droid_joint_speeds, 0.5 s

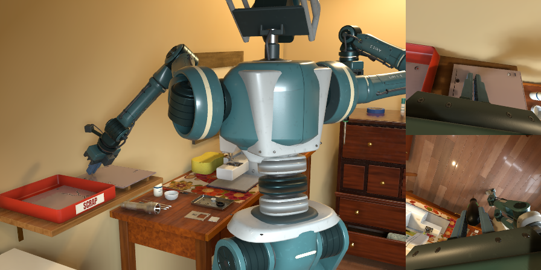R joints 79 112 -45 124 -66 115 -57, 212 -451 1205, 0 0 -100, -97 24 0, 25. L joints 111 -22 142 106 -33 -27 -100, 541 383 969, 58 32 -75, 48 -88 0, 6. Torso joints 471. Base. Camera -865 632 1382, 88 -43 -21, -44 -90 -2

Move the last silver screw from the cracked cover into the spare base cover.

[0.00, 0.00, 0.00, 0.00, 0.00, 0.00, 0.00, 1.00, 0.01, 0.03, -0.06, 0.10, -0.02, -0.12, -0.03, 1.00, 0.000, 0.000, 0.000, 0.000]
